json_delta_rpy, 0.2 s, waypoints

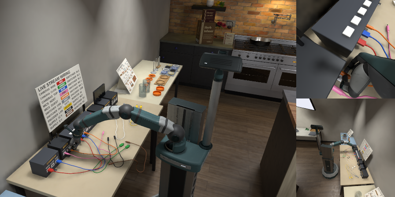R 340 -671 886, 67 -17 -73, -75 -14 -65, 1, tips 15 35 106, 19 56 108, 7 45 62. Base. Camera 1230 430 2043, -77 -42 -48, -49 87 3

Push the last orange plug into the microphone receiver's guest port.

{"arm": {"position": {"x": 0.0, "y": 0.0, "z": -1.1}, "rotation": {"roll": 0.3, "pitch": 0.0, "yaw": 0.1}, "grip": 0.07, "thumb": {"thumb_x": -1.0, "thumb_y": -5.0, "thumb_z": 1.0}, "index": {"index_x": -1.0, "index_y": 5.0, "index_z": 0.0}, "middle": {"middle_x": 0.0, "middle_y": 0.0, "middle_z": -0.1}}, "base": {"forward": -0.1, "left": 0.0, "turn_left": 0.0}}
